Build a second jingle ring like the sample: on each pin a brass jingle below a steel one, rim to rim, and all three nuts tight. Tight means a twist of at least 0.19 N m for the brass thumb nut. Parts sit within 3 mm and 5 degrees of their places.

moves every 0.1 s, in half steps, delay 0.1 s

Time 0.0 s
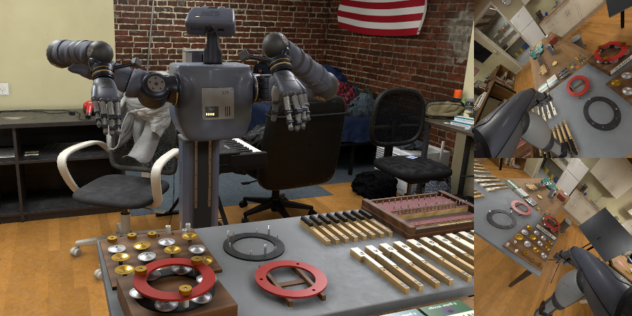C516 R413574589500600500536500407096t515488623i521606624m504606625r487607622l472604602e351531672 L531565574500600500464500593096t515512623i521394624m504394625r487393622l472396602e571550653

hold
R500494500 L500494500
R500480500e500482500 L500480500e500482500
R500466500e500464500 L500466500e500466500
R500460502e500458500 L500460502e502460500
R500468502e500464500 L500468502e502466500
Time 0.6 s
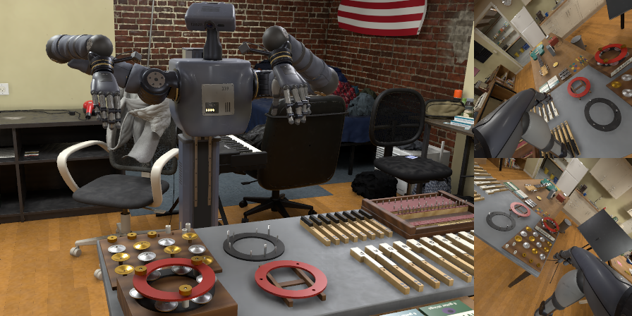C516 R413569589500600500536500407096t515488623i521606624m504606625r487607622l472604602e351527672 L531559574500600500464500593096t515512623i521394624m504394625r487393622l472396602e571545653

R500482500e500480500 L500482500
hold
hold
hold
hold
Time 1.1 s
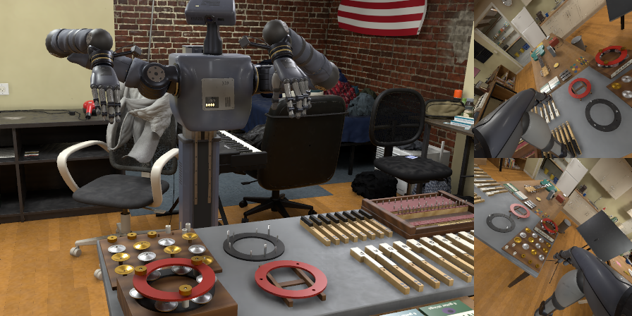C516 R413566589500600500536500407096t515488623i521606624m504606625r487607622l472604602e351522672 L531556574500600500464500593096t515512623i521394624m504394625r487393622l472396602e571541653

hold
B505500497
B515500489
B528499480
R501504492 B541499471
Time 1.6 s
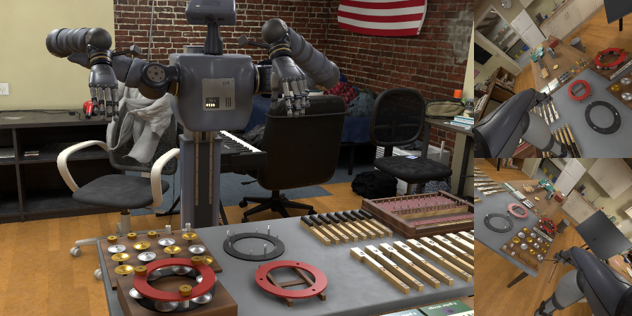C516 R411565586500600499533499406096t515488623i521606624m504606625r487607622l472604602e351522670 L528555568500600499467500594096t515512623i521394624m504394625r487393622l472396602e571541644

L500506490 B551499466
B557498461
B561498457
L496498501 B561498458
B558498460
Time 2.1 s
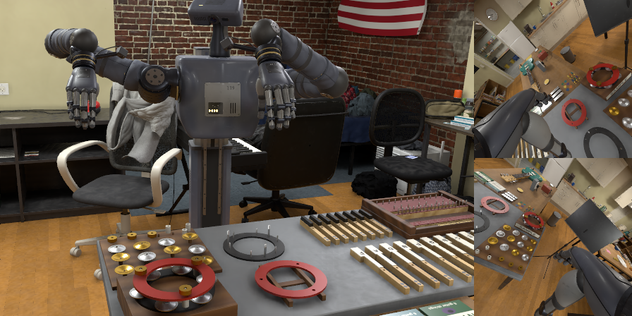C516 R402565568500600500520500402096t515488623i521606624m504606625r487607622l472604602e354522661 L516556534500600500480500598096t515512623i521394624m504394625r487393622l472396602e569541610

B551498464
B542499471
B530499480
B517499488
R503496507 L504496509
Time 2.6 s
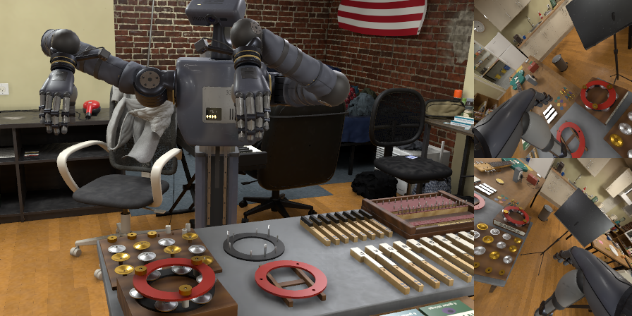C516 R392566554500600500509500400096t515488623i521606624m504606625r487607622l472604602e355522651 L501556507500600501491499600096t515512623i521394624m504394625r487393622l472396602e561541572

hold
hold
hold
hold
hold
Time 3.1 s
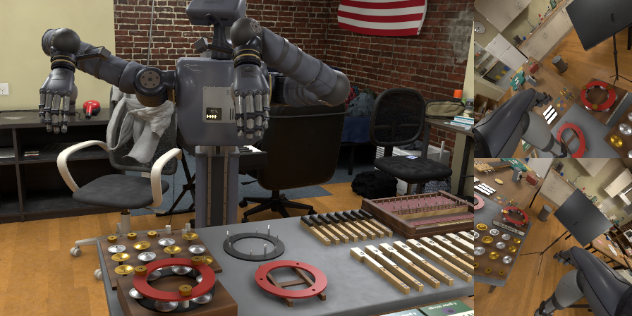C516 R392566554500600500509500400096t515488623i521606624m504606625r487607622l472604602e355522651 L502556508500600500491500600096t515512623i521394624m504394625r487393622l472396602e562541572

hold
hold
B500500500
Li498500500m500512501r500507501l500501501
Li496500500m500543488r500533498l502518507
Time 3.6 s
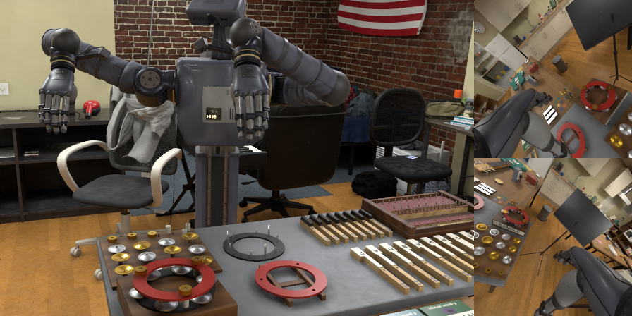C516 R392565554500600500509500400096t515488623i521606624m504606625r487607622l472604602e355522651 L502556508500600500491500600096t515512623i521394624m504397626r488395622l472396602e562541572

Li495500500m501558464r502561474l505549500
Lm502543455r502554453l507562474
Li498500500m502519466r504529452l505542454
Lm501504486r502507474l503514461
Lm500502493r500501492l501500483
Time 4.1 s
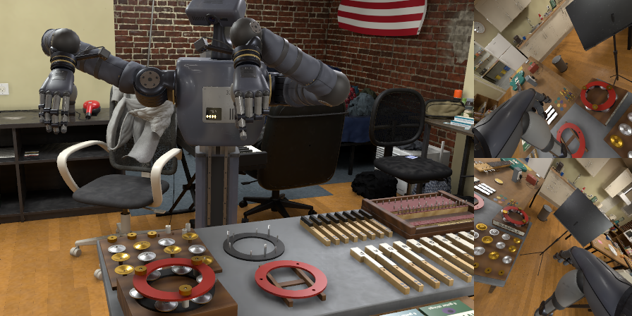C516 R392565554500600500509500400096t515488623i521606624m504606625r487607622l472604602e355522651 L502556508500600500491500600071t515512623i516395624m506456580r490460574l478462571e562541572

Lr500500495l501500494
Rm500499500 Lm500500497l500500496
Ri498500500m500488501r500494501l500499500 Ll500500498
Ri496500500m500457488r500467498l502482507 Ll500500499
Ri495500500m502442464r502439474l505451500
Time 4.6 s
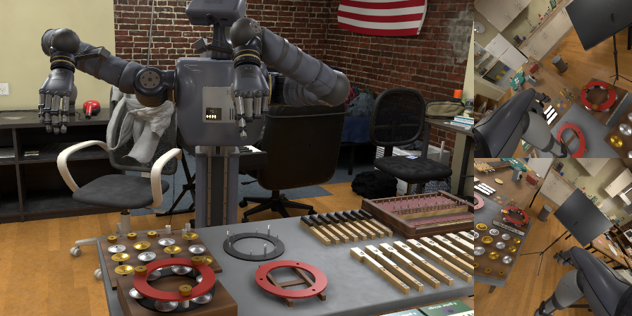C516 R392565554500600500509500400096t515488623i520606624m504598626r487602622l472603603e355522651 L502556508500600500491500600072t515512623i515394624m506456575r490460567l479461560e562541572

Rm502457455r502446453l507438474
Ri498500500m502481466r504471452l505458454
Rr502493474
Rm500498493r500499492l501500481
Rm500500496r500500495l501500493
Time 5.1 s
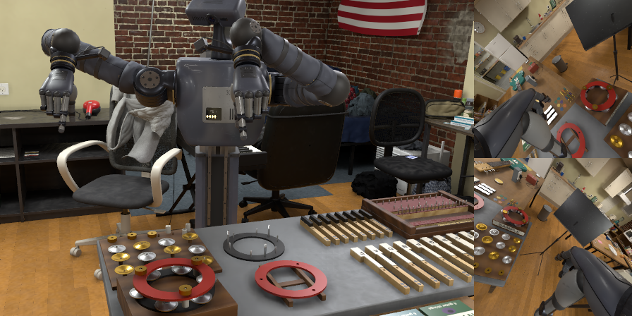C516 R392565554500600500509500400071t515488623i515605624m506543577r490540571l478539563e355522651 L502556508500600500491500600072t515512623i515394624m506456575r490460567l479461560e562541572

hold
R498500496500498500500
R494502490498494501500e494516490
R485506480499490503500e487530479
R479510472499486503500e483542470
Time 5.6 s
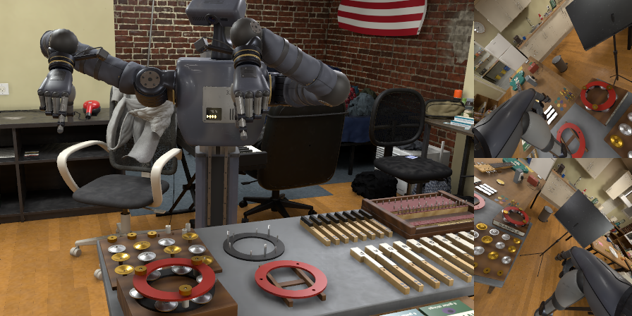C516 R391566552499600499513499401072t515488623i515606624m506544575r490540567l479539560e354526649 L502556508500600500491500600072t515512623i515394624m506456575r490460567l479461560e562541572

R477514466499480503500e483552464
R473520461500478504500e482564458
R472528455500474504500e485574448
R475538450500470504500e490576441
R478550448500468504500e497582436
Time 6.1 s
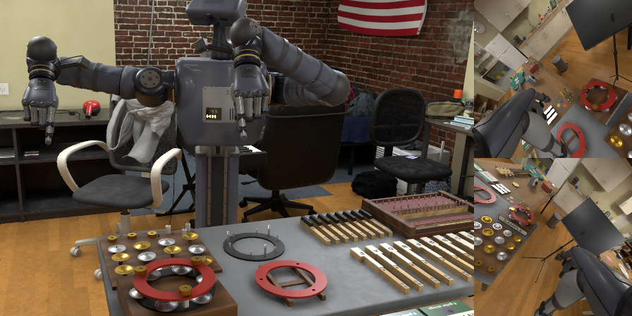C516 R384572542497600499533500405072t515488623i515606624m506544575r490540567l479539560e350539639 L502556508500600500491500600072t515512623i515394624m506456575r490460567l479461560e562541572

R485560448502466504500e503590434
R495568446502464504500e514592429
R504574448501462502500e523588430
R516580454503460501500
R524582459502460499500
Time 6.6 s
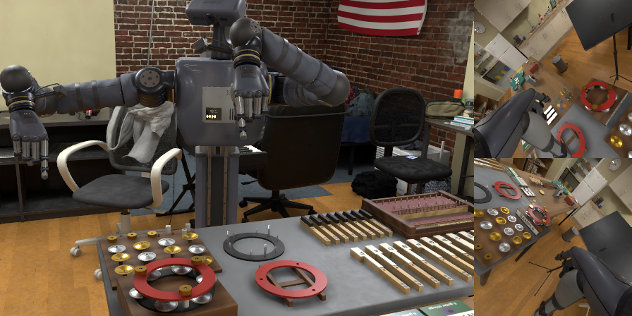C516 R382590528495600499562502422072t515488623i515606624m506544575r490540567l479539560e352564621 L502556508500600500491500600072t515512623i515394624m506456575r490460567l479461560e562541572

R532578463502462499500e540568440
R539572468501464497500e544564445
R542564476501466497500e543554452
R538554482501472497500e538542462
R536544487501478497500e533532469
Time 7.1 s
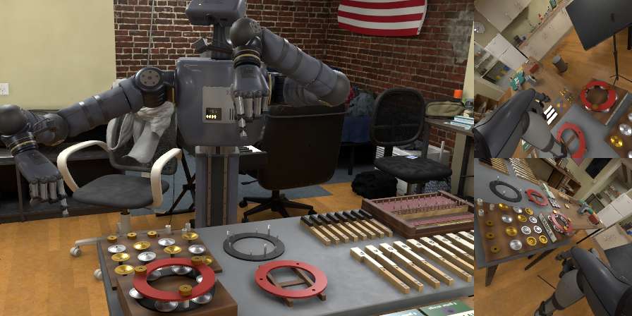C516 R392610519498600500585502448072t515488623i515606624m506544575r490540567l479539560e363581605 L502556508500600500491500600072t515512623i515394624m506456575r490460567l479461560e562541572

R527530491501482497500
R516518496499490498500
R508506499499496498500
hold
hold
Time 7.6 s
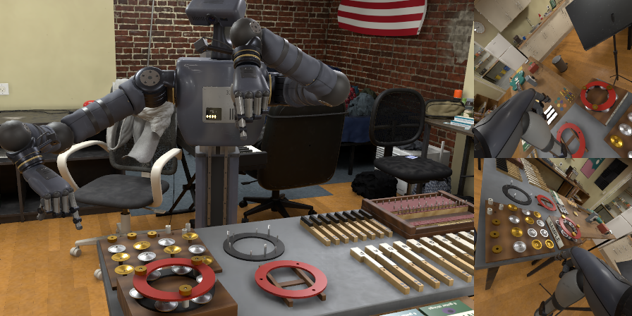C516 R397616517500600500591500458072t515488623i515606624m506544575r490540567l479539560e368586600 L502556508500600500491500600072t515512623i515394624m506456575r490460567l479461560e562541572

R498500501
Rt500502501i500498501 Lt500498501i500502501
Rt500510502i500490502 L512506503500504500500t500490502i500510502
Rt500512501i500488501 L525514509500508500500t500488501i500512501
R503500501501502502500t500513501i500489500 L549526514500516500500t500487501i500511500
L571536520500522500500
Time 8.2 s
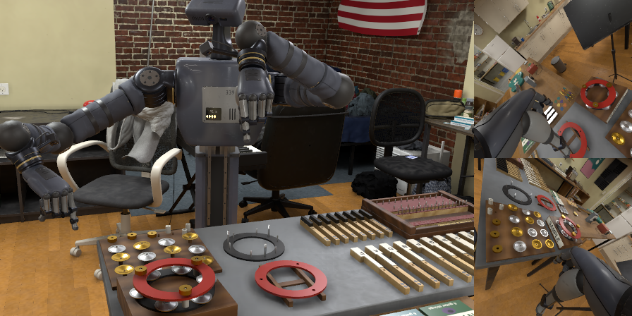C516 R396616517500600500591500458056t515497625i515593627m506544575r490540567l479539560e368586600 L505558509500600500496500600056t515503625i515407627m506456575r490460567l479461560e565543573

Ri500491488 L588544524501526502500i500509488
R500498500t500501497i500489484 L591548525500530500500t500499497i500511484
Rt500505493i500494489 L591548527500530500500t500495493i500506489
Rt500509485i500498493 L591548527500530500500t500491485i500502493e587540561
Rt501512491i500497500m500500499r500500499 L591550525500530500500t501488491i500503500m500500499r500499499e580534566
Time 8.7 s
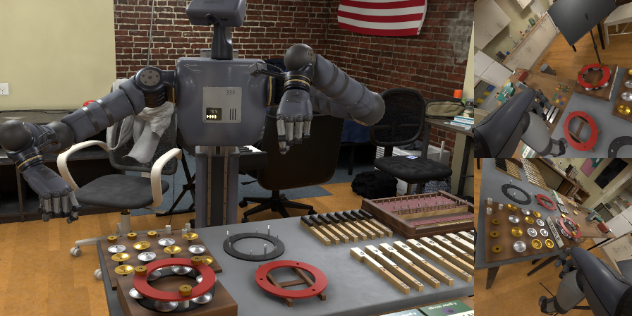C516 R397616517500600500590500457039t516508621i516580612m506544575r490540567l479539560e368586600 L529571516500600499522501598039t516492621i516420612m506456575r490460567l479461560e590555584

Rt499499500i500500498 L591550525503530501500t499501500i500501498e569532566
Rt500500498 L591552525503530501500t500500498e561530568
Rt499503497i500497499 L589554526500530500500t499497497i500503499l500500499e555526570
Rt500515495i501488498m500500497r500500497l500500498 L586556524500528500500t500485495i501511498m500500497r500500497l500500498
Rt500500496i500501500m500500501r500501500l500501500 L584560525500528500500t500500496i500499500m500500501r500500501l501500500
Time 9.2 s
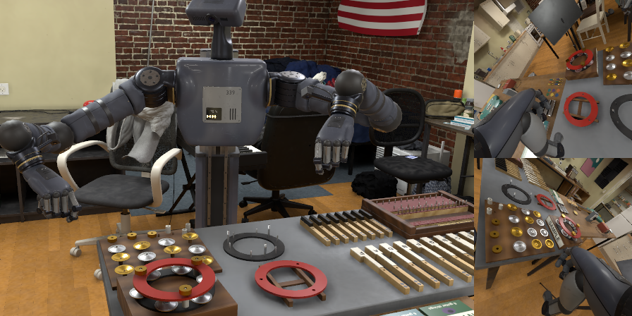C516 R397616517500600500590500457026t515518612i516574609m506544573r490540565l479539559e368586600 L556587523500600500551500586026t515482612i516426609m506456573r490459565l479461559e611565606

Rt500495498i499505499m500500501l500500501 L586560524500528500500i499495499m500500501r500500501l500500501
Rt500493497i499507500 L586560524500528500500t500507497i499493500l500500501
L585560523500528500500
L584560523500528500500
L581558522502526499500
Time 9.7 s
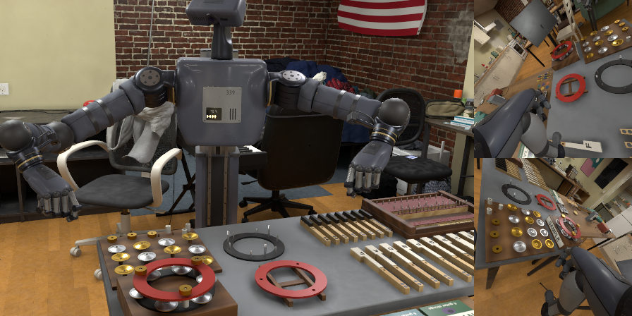C516 R397616517500600500590500457032t516514608i516579609m506544574r490541566l479539560e368586600 L578602529500600500570501572031t516485608i516421609m506456574r490459566l479461560e617569618

L577554522502526499500
L559544516500520500500
L540530512499514498500
L520514507
hold
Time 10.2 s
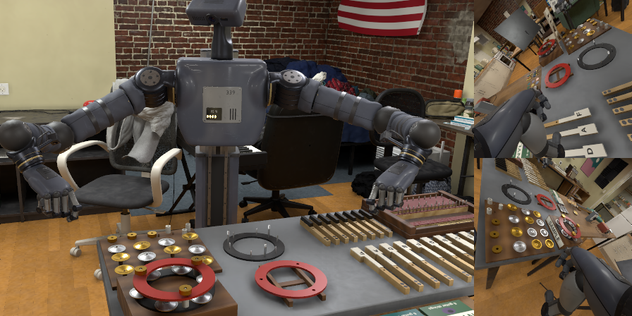C516 R397616517500600500590500457032t516514608i516579609m506544574r490541566l479539560e368586600 L594613534500600500582500557032t516486608i516421609m506456574r490459566l479461560e618572623

L500500500500500500500
hold
R501500502t500499501i500501501
R509502505500498500500
R522504510
R541508520500496500500
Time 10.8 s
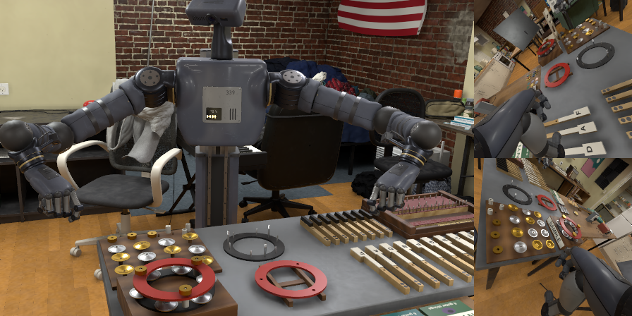C516 R399617518500600500591500458033t515514609i516580610m506544574r490541566l479539560e368587601 L594613534500600500582500557032t516486608i516421609m506456574r490459566l479461560e618572623

R559512527500494500500
R573516534500494500500
R581518538499494498500
R581522538501494497500
R579528538503494497500
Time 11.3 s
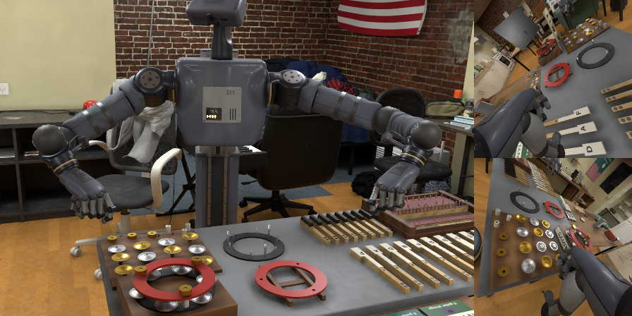C516 R416620526500600500593500463033t516514609i516580610m506544574r490541566l479539560e368591604 L594613534500600500582500557032t516486608i516421609m506456574r490459566l479461560e618572623

R578536537502492495500
R576538535501492493500
R568538532502494495500
R557536526502496495500
R538530519
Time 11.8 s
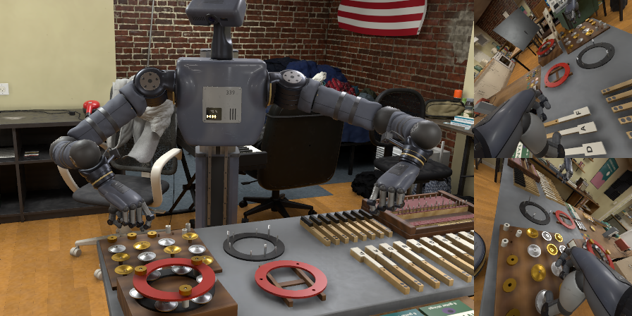C516 R438631537504600502595497469033t516514609i516580610m506544574r490541566l479539560e373600607 L594613534500600500582500557032t516486608i516421609m506456574r490459566l479461560e618572623

R520522511501498497500
R508512503
R503504501
hold
hold
R498504501
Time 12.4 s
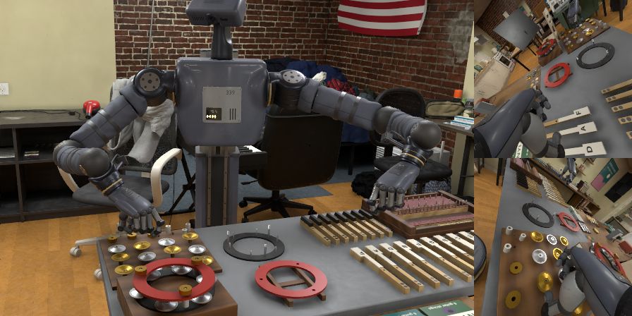C516 R441634538505600503595496469033t516514609i516580610m506544574r490541566l479539560e374602607 L594613534500600500582500557032t516486608i516421609m506456574r490459566l479461560e618572623

R498510501
R500520500
R500526500502498499500
R500526500
R501524502
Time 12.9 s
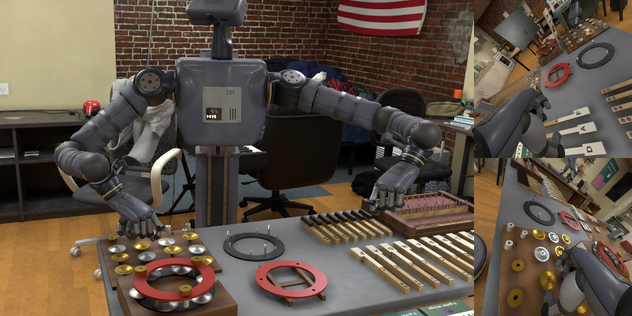C516 R441639538506600504595496470033t516514609i516580610m506544574r490541566l479539560e375603608 L594613534500600500582500557032t516486608i516421609m506456574r490459566l479461560e618572623

R501520502
R500512500
hold
hold
R500500500
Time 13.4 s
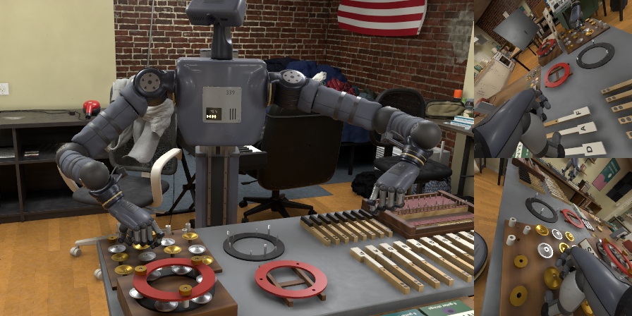C516 R441643538506600504595496470033t516514609i516580610m506544574r490541566l479539560e376604609 L594613534500600500582500557032t516486608i516421609m506456574r490459566l479461560e618572623

R500500500499500498500
hold
hold
Rt501504498i501496498
R501500502t501505498i501495498
Rt501505498
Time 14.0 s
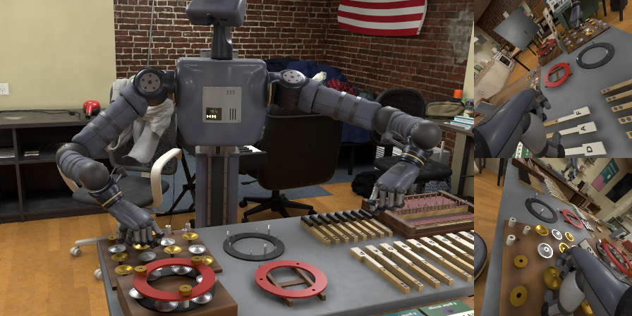C516 R441643538507600504595495470028t516517607i516577608m506544574r490541566l479539560e376604609 L594613534500600500582500557032t516486608i516421609m506456574r490459566l479461560e618572623

Rt500503499i500495500
Rt500504500i500495500
Rt500504500
Rt500499500i500499499
R500500500t500502499i501496498m500500498r500500498l500500498
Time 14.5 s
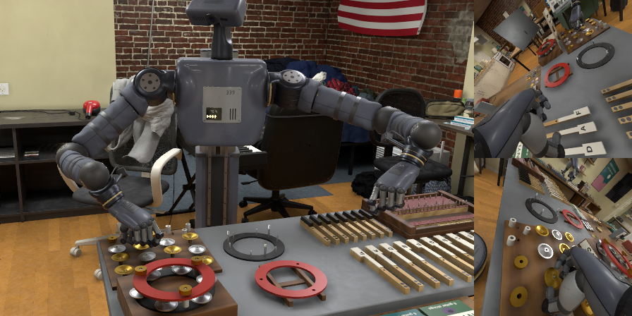C516 R441642538507600503595495470023t516520607i516573608m506544574r490541566l479539560e376604609 L594613534500600500582500557032t516486608i516421609m506456574r490459566l479461560e618572623

Rm500500497r500500497l501500497
Rt500503499m500500497
R500498500t500503499i500495499m500500497r500500497l501501497
R500496500m500500497r500500497
R500496500m500500497l500500498
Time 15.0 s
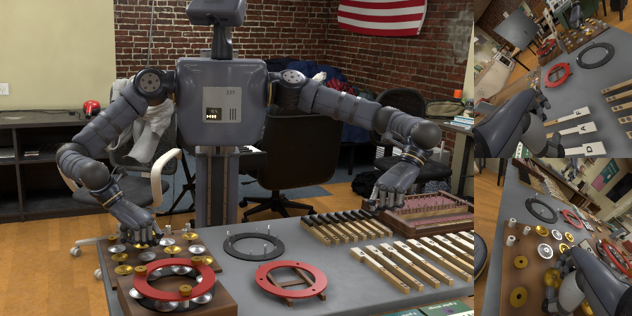C516 R441642538506600504595495470022t516520606i517572608m506544570r490541562l479540556e376604609 L594613534500600500582500557032t516486608i516421609m506456574r490459566l479461560e618572623

Rm500500497r500500497l500500498
R500498500
Rm500501498r500501498
Rl500501499
hold
R500502500
R500504500
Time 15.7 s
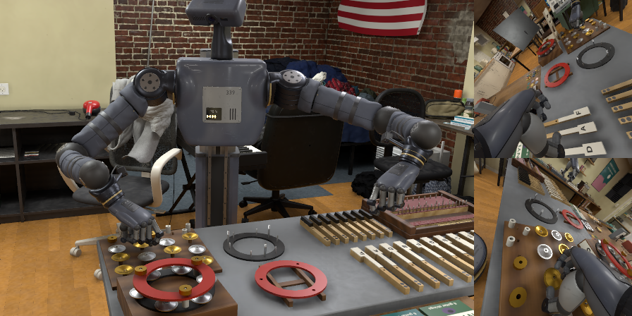C516 R441642538507600503595495470023t516521606i517572608m506545566r490541559l479541553e376604609 L594613534500600500582500557032t516486608i516421609m506456574r490459566l479461560e618572623

hold
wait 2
Rt500502500i500498500
Rt501500500i500499500
Rt500498500i500502500
Rt500497500i500503500
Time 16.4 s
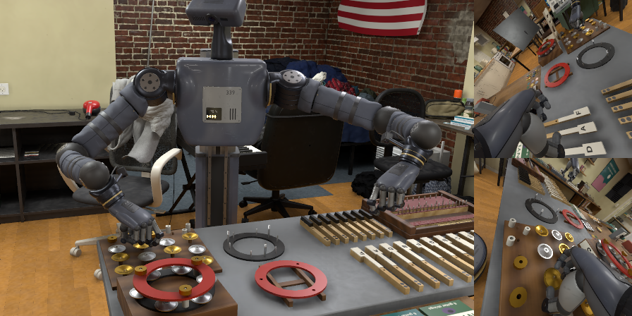C516 R441642538507600503595495470023t516521607i517572608m506545566r490541559l479541553e376604609 L594613534500600500582500557032t516486608i516421609m506456574r490459566l479461560e618572623

Rt498496501i499505500
Rt499495502i499506502m500499503r500500502l500500502
Rm500499505r500500504l500500503
Rm500500506
Rm500500505r499500503l500500503
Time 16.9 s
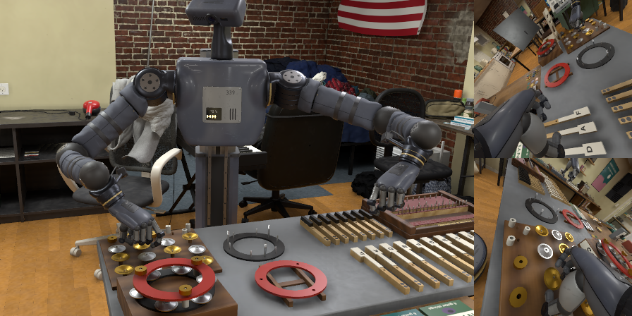C516 R441642538507600504595495470032t516514608i516580610m506544570r490541561l478541555e376604609 L594613534500600500582500557032t516486608i516421609m506456574r490459566l479461560e618572623

hold
R500498500r500500502
R500494500m500500501r500500502l500500501
R498488501
R498484501r500499501l500499501
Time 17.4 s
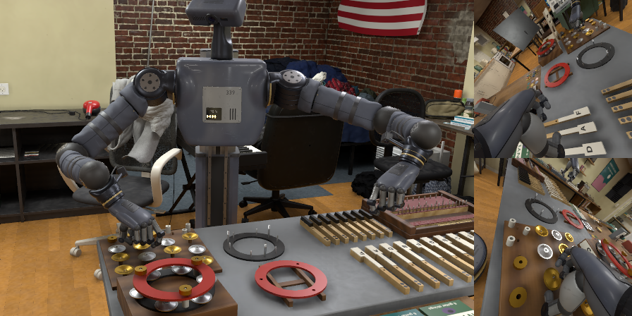C516 R441642538507600504595495470033t516514608i515580610m506544574r490541565l478540558e375604609 L594613534500600500582500557032t516486608i516421609m506456574r490459566l479461560e618572623

R500484500r500499501
R500486500l501499501
R500490500
hold
hold
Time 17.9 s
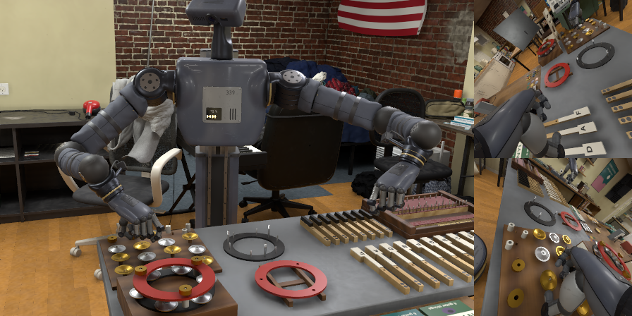C516 R441638538507600503595495470033t516514608i515580610m506544574r490540566l479539559e375603608 L594613534500600500582500557032t516486608i516421609m506456574r490459566l479461560e618572623

hold
R500502500498506501500
R500504500499512503500
R501504502499520503500
R500506500498526501500
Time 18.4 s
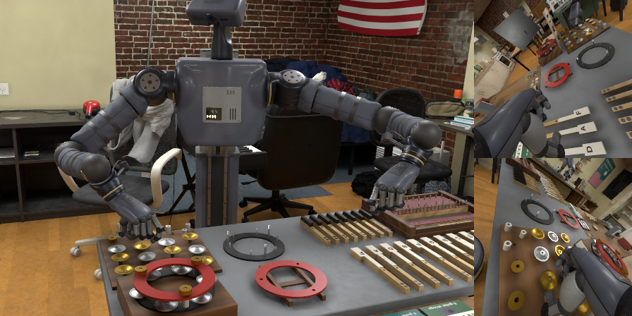C516 R441639538505600502592496462033t516514608i516580610m506544574r490540566l479539559e374603610 L594613534500600500582500557032t516486608i516421609m506456574r490459566l479461560e618572623

R500512500498524501500
R498516501498518501500
R500516500498510501500
R500512500500504500500
R501508502
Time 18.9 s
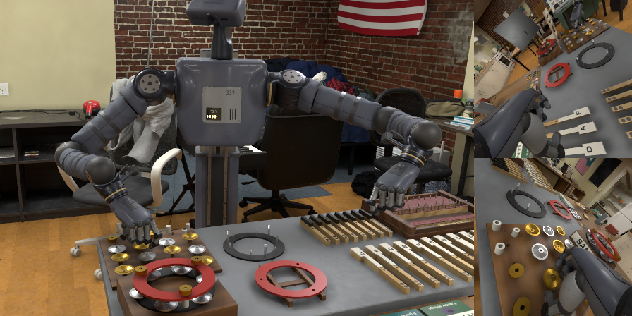C516 R441642538505600500586496449033t516514608i516580610m506544574r490540566l479539559e373604613 L594613534500600500582500557032t516486608i516421609m506456574r490459566l479461560e618572623

hold
R500500500
hold
Rt501504498i501496498
Rt501505498i501495498
hold
Rt500505499i500495499
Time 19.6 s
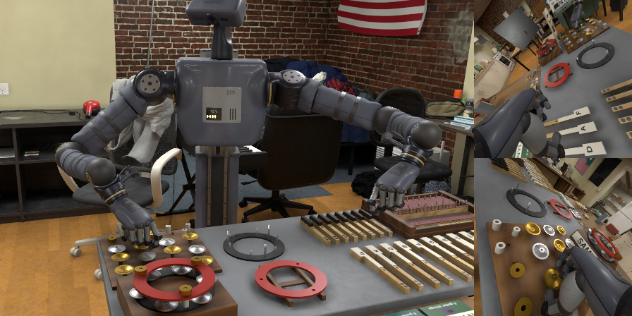C516 R441643538505600501586496449028t516517607i516576608m506544574r490540566l479539559e373605614 L594613534500600500582500557032t516486608i516421609m506456574r490459566l479461560e618572623

Rt500504500i500495500
hold
Rt500498500i500499500
Rt500501499i500497498m500500499r500500499l500500499
Rt500502499i501496498m500500497r500500497l500500497
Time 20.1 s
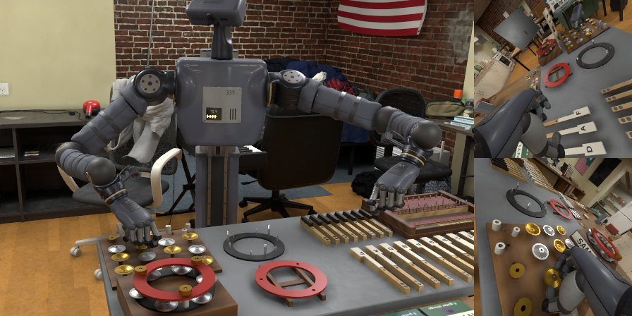C516 R441642538505600501586496449023t516520607i517572608m506544574r490540566l479539559e374605613 L594613534500600500582500557032t516486608i516421609m506456574r490459566l479461560e618572623

R500500500t500503499
R500498500t500504499i501495499m500500497r500500497l501501497
R500496500m500500497r500500497l501501498
Rm500500497l501501498
R500496500t500503499m500500497r500500497l500500498
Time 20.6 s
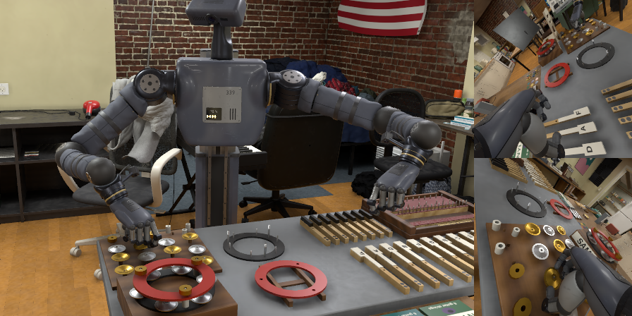C516 R441642538505600501586496449022t517521606i517572608m506544570r490540562l479540555e374605613 L594613534500600500582500557032t516486608i516421609m506456574r490459566l479461560e618572623

hold
Rm501500497r500501498l500501498
hold
R500498500
R498488501r500501499 L491496499500504504500
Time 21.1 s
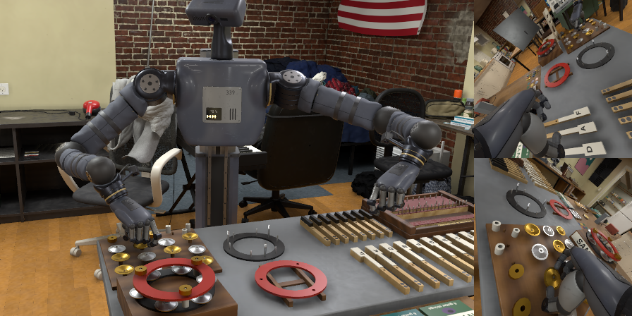C516 R441642538505600501586496449022t517521606i517572608m507544565r490541559l479541553e373604613 L594613534500600500582500557032t516486608i516421609m506456574r490459566l479461560e618572623

R500472500 L480492500498508510500
R500452500 L465488500494512518500e498502496
R502436499501500497500 L452484499492516523500
R507430495501498491500 L445482497489520526500
R513432490500494485500 L440482497490522528500
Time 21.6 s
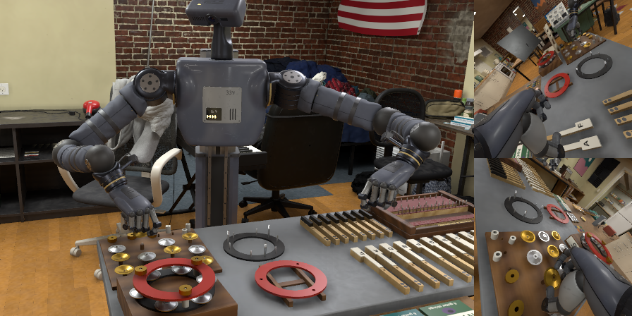C516 R441632538506600501586495449022t517521606i517572608m507544565r490542558l479541552e372602611 L586611533488599496586512550032t516486608i516421609m506456574r490459566l479461560e618573622

R521442487499492477500 L439482495491522530500
R526448485499490468500 L439482495491522530500
R528452484499490466500 L440482497491522530500
R528452484499490466500 L439480495491520530500
R528454484499490466500 L439482495491520530500
